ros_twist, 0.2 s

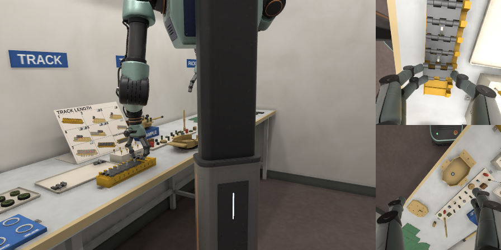R 608 -127 338, 0 0 -100, 0 100 0, 126, tips 0 -75 146, 12 74 147, -12 74 147. L 297 272 69, -2 -3 -100, 66 75 -4, 46, tips 0 32 145, 12 -35 147, -12 -27 145. Base. Camera -902 309 441, 96 -22 -20, -23 -97 -3

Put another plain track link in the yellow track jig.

right_twist: {linear: {x: 0.000, y: 0.000, z: 0.000}, angular: {x: 0.00, y: 0.00, z: 0.00}}
right_gripper: {position: 0.126}
right_thumb: {thumb_x: 0.000, thumb_y: 0.000, thumb_z: 0.000}
right_index: {index_x: 0.000, index_y: 0.000, index_z: 0.000}
right_middle: {middle_x: 0.000, middle_y: 0.000, middle_z: 0.000}
left_twist: {linear: {x: 0.002, y: -0.001, z: -0.011}, angular: {x: 0.13, y: 0.00, z: -0.07}}
left_gripper: {position: 0.031}
left_thumb: {thumb_x: 0.000, thumb_y: 0.000, thumb_z: 0.000}
left_index: {index_x: 0.000, index_y: 0.000, index_z: 0.000}
left_middle: {middle_x: 0.000, middle_y: 0.000, middle_z: 0.000}
cmd_vel: {linear: {x: 0.000, y: 0.000}, angular: {z: 0.00}}
